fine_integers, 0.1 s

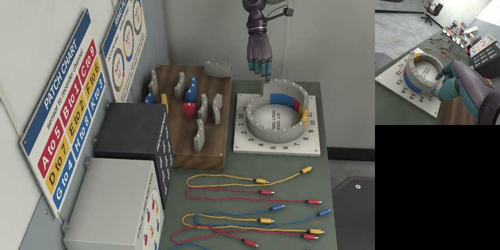R 483 -106 61, -10 10 -99, -10 99 11, 12, tips 15 27 124, 15 67 126, 7 43 71, -10 41 61, -22 40 55. Base. Camera 522 1101 1064, 13 -69 -71, -99 -12 -7
48325,-10582,6104,1569,-30381,-1536,1248,1542,2744,12391,1536,6696,12566,677,4288,7105,-989,4059,6111,-2195,4013,5492,0,0,0

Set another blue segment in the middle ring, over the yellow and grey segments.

51000,-10093,6699,-1575,-30810,-1568,1314,1561,2750,12391,1558,6679,12577,627,4296,7275,-1029,4128,6394,-2072,3898,5856,10,10,0
